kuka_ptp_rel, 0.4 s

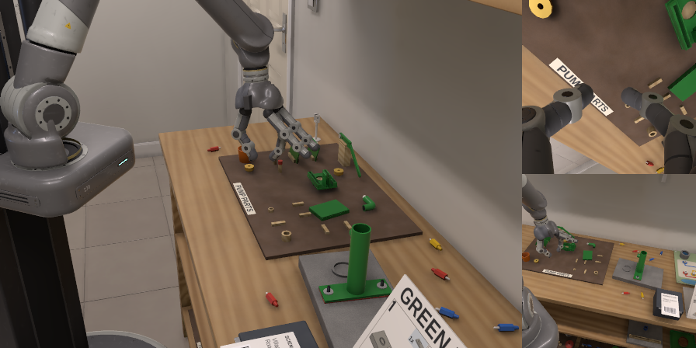R joints -63 23 -13 115 -21 49 47, 396 344 111, 14 -11 -98, 99 -4 15, 31, tips 0 -30 176, 30 122 160, 0 24 177, -30 122 159. Torso joints 740. Camera 818 -793 675, -31 83 -46, 94 35 0

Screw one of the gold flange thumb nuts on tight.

PTP_REL {A1 -3.49, A2 8.35, A3 3.57, A4 -10.61, A5 -1.94, A6 11.38, A7 -3.01}
GRIP(34.8)
SET_ring({ring_x 0.0, ring_y -0.2, ring_z 0.2})
